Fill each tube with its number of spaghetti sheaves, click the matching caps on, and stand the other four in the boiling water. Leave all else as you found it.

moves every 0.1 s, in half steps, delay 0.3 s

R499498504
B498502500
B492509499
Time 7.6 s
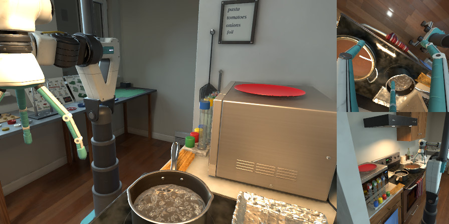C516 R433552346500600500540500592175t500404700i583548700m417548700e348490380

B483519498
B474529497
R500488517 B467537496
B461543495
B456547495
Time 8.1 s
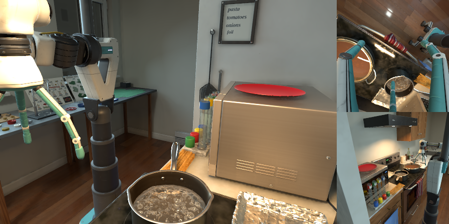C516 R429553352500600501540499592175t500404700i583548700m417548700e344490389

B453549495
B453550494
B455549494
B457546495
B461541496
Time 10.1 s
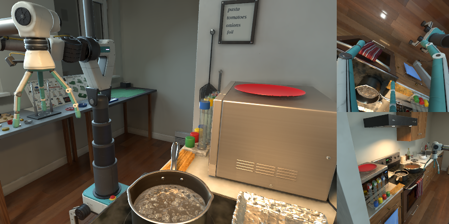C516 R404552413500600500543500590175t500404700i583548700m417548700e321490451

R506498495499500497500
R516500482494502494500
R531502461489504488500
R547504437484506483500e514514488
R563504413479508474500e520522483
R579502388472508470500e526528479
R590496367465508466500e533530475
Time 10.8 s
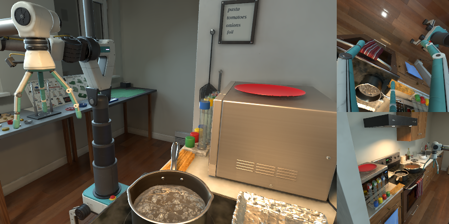C516 R407552409504600497544501590175t500404700i583548700m417548700e322491450

R600488347458506462500e538532472
R607476332450504459500e542530471
R614458322442500459500e550528467
R617440319435496461500e559522466
R624418325427490465500e565520468
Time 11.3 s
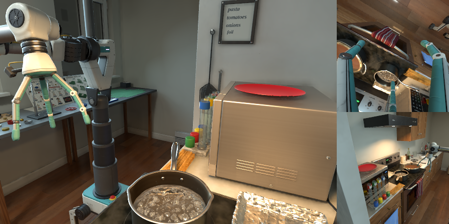C516 R425552382525594476550509586175t500404700i583548700m417548700e329497445

R628398339420482469500
R635380362414474473500
R643366392410464480500
R650358427408456486500
R657358465407448496500
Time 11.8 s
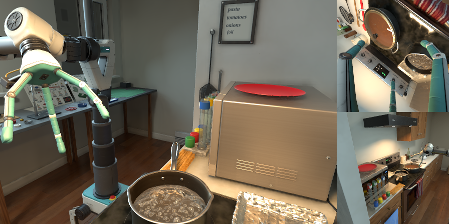C516 R452536344548565441550534579175t500404700i583548700m417548700e343501438

R661368506408442505500
R660382539412438512500
R651404566418436521500
R636430582427436527500
R614456590435440532500e569326507
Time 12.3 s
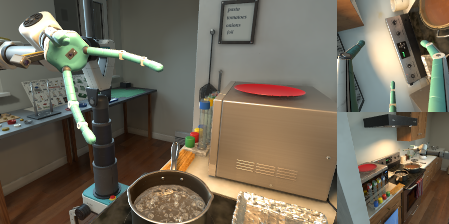C516 R485507332573522435529576558175t500404700i583548700m417548700e361504433

R592482589443442541500e571414499
R571504589447444550500e573428502
R552530589448442566500
R548582603454438586500
R530622591463444599500
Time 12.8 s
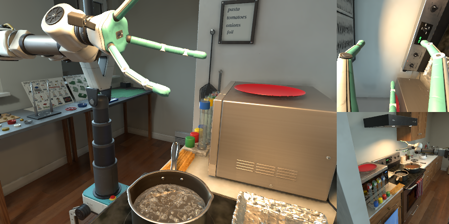C516 R510492344590508456504596527175t500404700i583548700m417548700e371493432

R502630561472460596500
R475596528481476576500
R471544512488488545500
R479518508492492527500
R487508507495496517500
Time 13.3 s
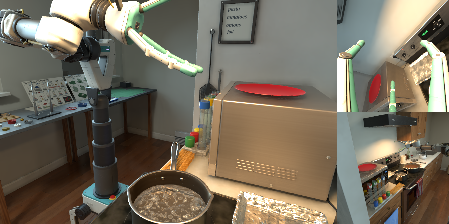C516 R517503359590538479460592495175t500404700i583548700m417548700e382481434

hold
hold
hold
hold
hold
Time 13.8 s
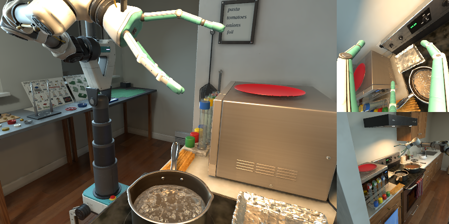C516 R513508360583552481446583488175t500404700i583548700m417548700e384478435

hold
R498496508
R497494510
R496492511
hold
hold
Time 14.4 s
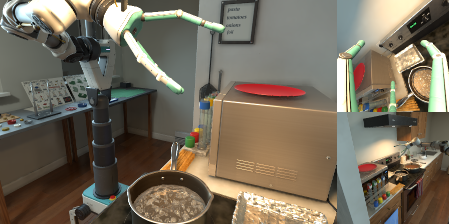C516 R513508360583552481446583488175t500404700i583548700m417548700e384478435

hold
hold
R498498506e509518497
R498504506e508538494
R498516506e509554492
R499532504e509568492
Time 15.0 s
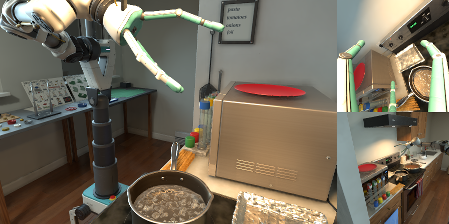C516 R513508361583552481446583488175t500404700i583548700m417548700e384478435

R497546503e508574494
R497556503e508582494
R498562506e508586494
R498558506e508582494
R498552506e509574497
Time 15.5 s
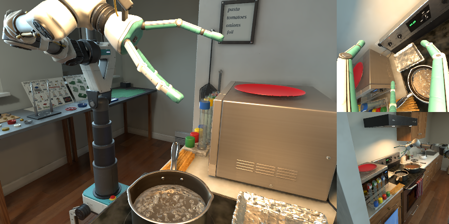C516 R513515361583552481446583488175t500404700i583548700m417548700e384490433

R498552506e509574497
R498554506e509576497
R499556504e511578497
R499560504e510580495
R501558504e510578495
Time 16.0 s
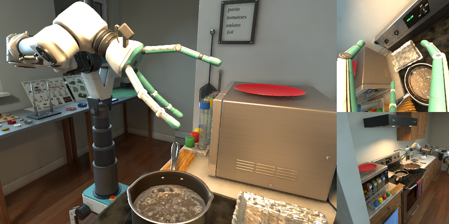C516 R513527361583552481446583488175t500404700i583548700m417548700e384505433

R500558506e508580494
R500558506e508580494
R498560506e508580494
R499560504e509580492
R497554503e509576492
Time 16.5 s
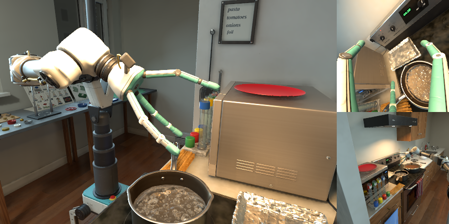C516 R513540361583552481446583488175t500404700i583548700m417548700e384520431

R499542504e509562492
R498538506e506558494
R498542506e509564492
R498544506e507570492
R497540503e509574492
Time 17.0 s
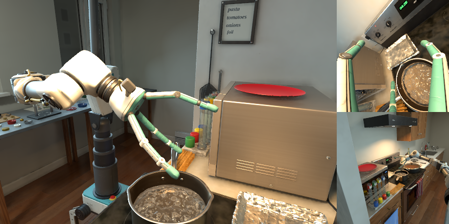C516 R513551360583552481446583488175t500404700i583548700m417548700e384533430

R496526505e511564493
Re512546495
R498498508
hold
hold
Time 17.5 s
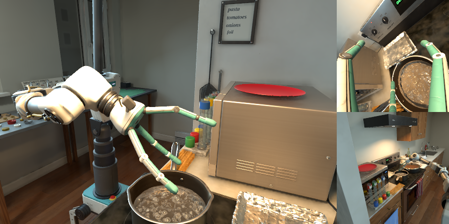C516 R513559361583552481446583488175t500404700i583548700m417548700e384546429

R499500504
hold
hold
hold
hold
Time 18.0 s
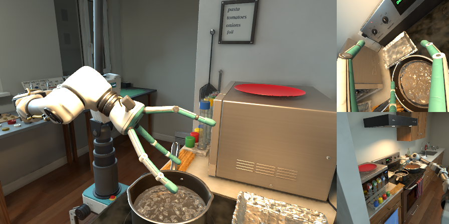C516 R512559361583552481446583488175t500404700i583548700m417548700e385547429

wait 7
R493496529495490503500t500504500i496498500m504498500
R484496558488480505500t500510500i491495500m509495500
R475496595481466509500t500512500i490494500m510494500
R467498620475458513500t500511500i491494500m509494500
R467504639472450516500t500511500i490494500m510494500
R469510647471448518500t500511500i490495500m510495500
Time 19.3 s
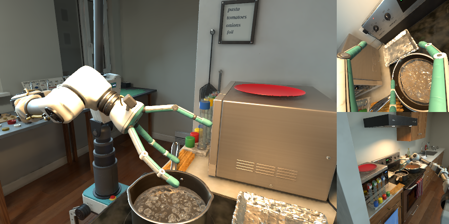C516 R511559368584553486445581479158t500414700i574543700m426543700e380547429

R472514650471446518500t500505501i494497501m506497501
R474518651471446518500t500520501i475485501m525485501
R482524652471444518500t500502499i498499499m502499499
R488528651471444518500t500514499i483490499m517490499
R497534652471444518500t500492499i511507499m489507499
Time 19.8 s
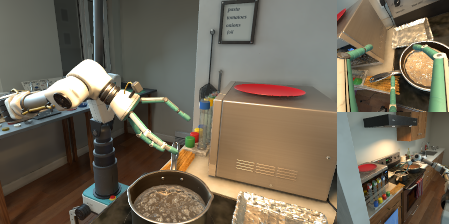C516 R504562397579561502450567445118t500433701i556532701m444532701e370548430

R504538650471446518500i510506499m490506499e518494497
R512542648469446518500
R520544644469446518500
R528546639472448516500
R533548628474452517500
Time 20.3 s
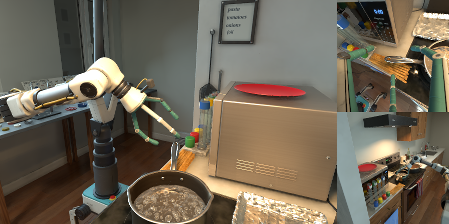C516 R503570428567572516470547417126t500430700i560535699m440535699e371548430

R532540606479460514500
R527530580482468509500
R518516550490480505500e534496500
Re515494500
R501500509
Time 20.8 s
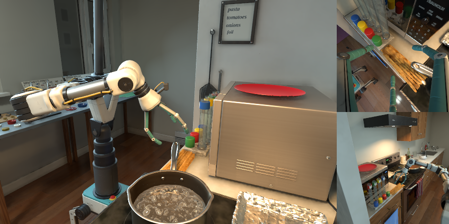C516 R508580453553582522494529404127t500430699i561535699m439535699e385546429

hold
hold
hold
hold
hold
R500498500
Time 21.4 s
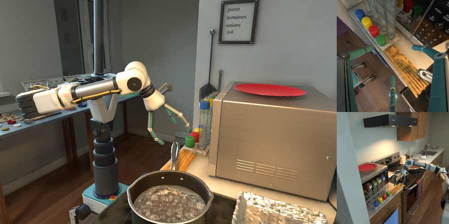C516 R509581456551583522499527404127t500430699i561535699m439535699e387545429

hold
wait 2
R499498504
hold
hold
R509488505495490503500
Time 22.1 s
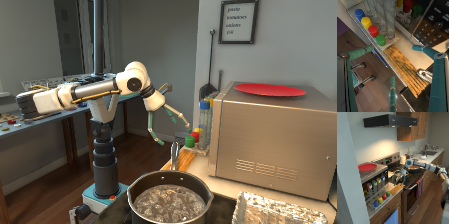C516 R509581455551583522499527404127t500430699i561535699m439535699e387545429

R524480505489480507500
R543476509484464512500
R560480510479454514500
R570492511476446516500
R572506510474444517500
R567526508472442516500
R555542505472442516500
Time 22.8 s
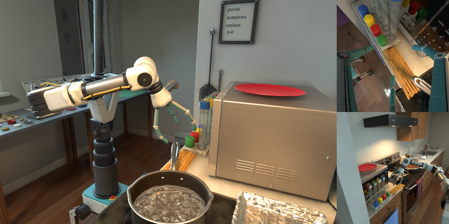C516 R515579456541588524517519403127t500430699i561535699m439535699e404541431

R538554499472442516500
R521562492474442517500
R504564489474442517500
R488564486474442517500
R477564487472442514500
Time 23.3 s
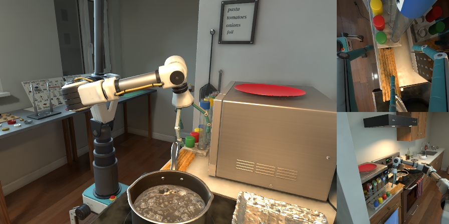C516 R526586456521596519553506415127t500430699i561535699m439535699e426539439

R473560487474444515500
R476554490477452514500
R483542495482462511500
R490528499487476507500
hold
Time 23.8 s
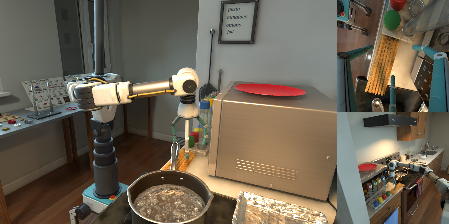C516 R522600452504600506582500443127t500430699i561535699m439535699e431541441

R497502503497496501500
Re501492503
hold
R499496502
hold
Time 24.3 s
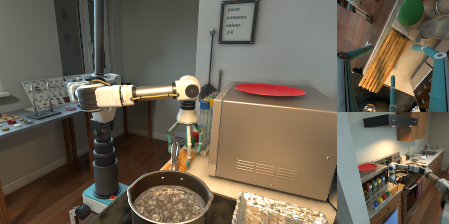C516 R520605451500600500589500455127t500430699i561535699m439535699e432541442

hold
R499502502500498500500
R502508501500496500500
R502518501
R502524501500496500500
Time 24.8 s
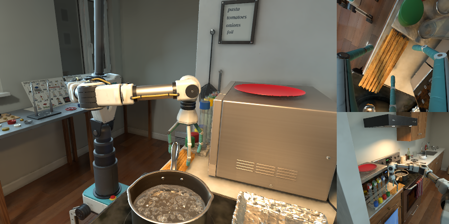C516 R520605451500600500589500455127t500430699i561535699m439535699e432540442

R499524502
R499520502
R499514502
R499510504
hold
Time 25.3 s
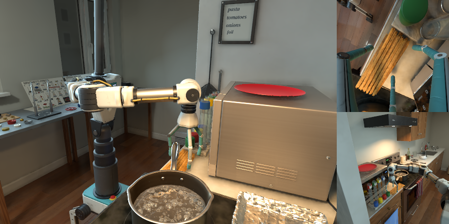C516 R521609450499600500590501457127t500430699i561535699m439535699e432542442

hold
hold
R499500502t500503500i497498500m503498500
Ri495497501m505497501
R499502502t500508500i489493501m511493501
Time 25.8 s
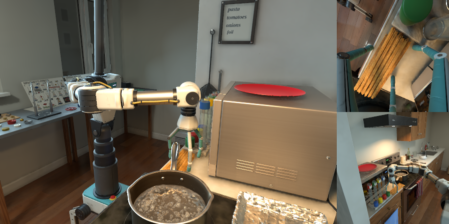C516 R521611451500600500590500457128t500430699i561535699m439535699e432543442

Rt500511501i485491501m515491501
Rt500499500i501500500m501500500
Rt500495500m495503500
Ri508505499m492505499
Ri506504500m493504500
R497500501t500505500i494497500m505497500
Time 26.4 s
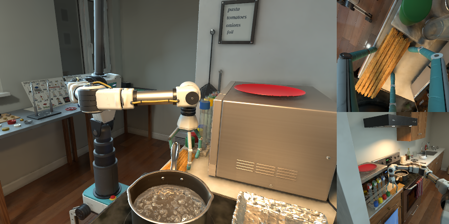C516 R521611451500600500590500457109t500437700i552530700m448530700e432543442

Rt500511499i489494500m511494500
R499498502t500511500
Rt500503500i496498500m504497500
R499498504t500504500i493496500m507495500
Rt500512499i486492499m515491499
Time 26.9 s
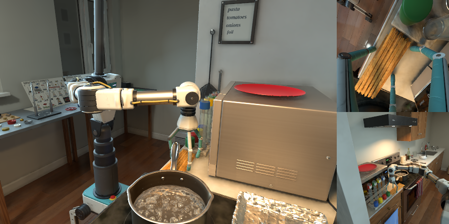C516 R521611450500600500590500457103t500442699i550529699m450529699e432543442

hold
Rt500500501i503500501m496502501
Ri508501501m491503501
Rt500499500i508501501m490503501
Ri506500500m493502500
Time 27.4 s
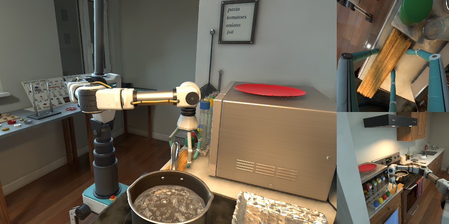C516 R521611450500600500590500457082t500449699i539525699m462524699e432543442

Rm496502500
Rt500501500
hold
Rt500503500i499499500m501500500
Rt500501500i496498500m504498500
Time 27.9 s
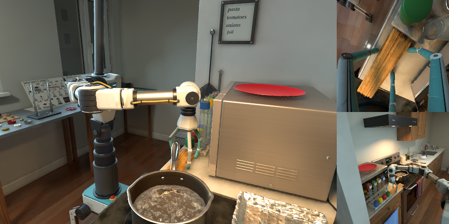C516 R521611451500600500590500457095t500447699i547527699m452527699e432543442

R499498502i495498500m505498500
hold
Rt500502500i498499500m502500500
Rt500506500i494496500m506497500
Rt500511499i488493499m512493499
Rt500511499i488492499m511493499
Rt500514499i489491499m510493499
Rt500504500i504499500m495500500
